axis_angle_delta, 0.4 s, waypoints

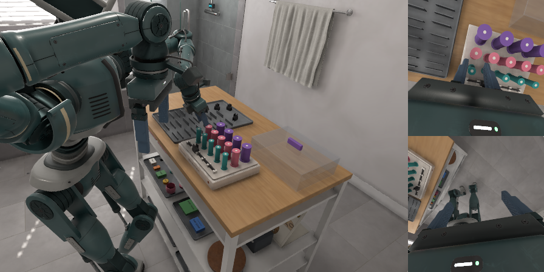R 349 -227 379, 0 0 -100, 0 -100 0, 110. L 373 254 149, 31 28 -91, 67 -74 0, 34. Base. Camera 518 -667 662, -12 84 -53, 98 18 5

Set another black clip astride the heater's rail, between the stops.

right position: 0.0 0.0 0.0
left position: 2.7 14.3 -1.2; rotation: 0.11 -0.04 0.99 4.9
base: 0.0 0.0 0.0
